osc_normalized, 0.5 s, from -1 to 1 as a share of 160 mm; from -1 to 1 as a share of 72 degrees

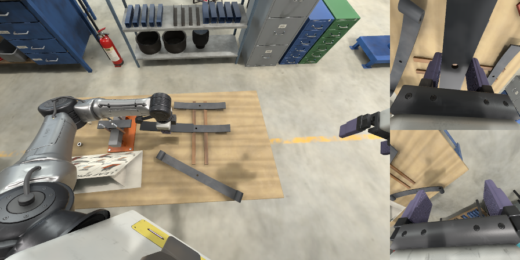R 530 -330 1236, 0 0 -100, 0 -100 0, 94. L 382 262 996, -3 5 -100, 90 43 -1, 45. Base. Camera 211 26 1595, 33 17 -93, 46 -89 0

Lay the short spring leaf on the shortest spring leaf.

[0.000, 0.000, 0.000, 0.000, 0.000, 0.000, -1.00, -0.220, 0.626, 0.252, -0.012, -0.011, 0.023, 0.26, 0.000, 0.000, 0.000]
